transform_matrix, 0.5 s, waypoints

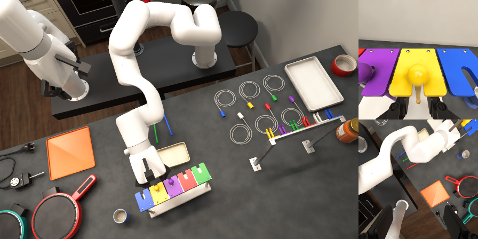R 361 -154 412, 4 10 -99, 86 -50 -2, 89. L 665 -8 123, 85 16 -50, 18 -98 0, 32. Camera 822 96 1015, -40 3 -92, 24 97 -8
right matrix: 0.502 0.864 0.038 0.361 0.858 -0.503 0.101 -0.154 0.106 -0.018 -0.994 0.412; gripper: 0.089
left matrix: 0.489 0.181 0.853 0.665 0.090 -0.984 0.157 -0.008 0.867 0.000 -0.498 0.123; gripper: 0.032

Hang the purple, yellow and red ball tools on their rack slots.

right matrix: 0.729 0.683 0.051 0.355 0.679 -0.730 0.071 -0.126 0.085 -0.017 -0.996 0.326
left matrix: 0.515 0.067 0.855 0.591 0.035 -0.998 0.057 0.004 0.857 0.000 -0.516 0.135
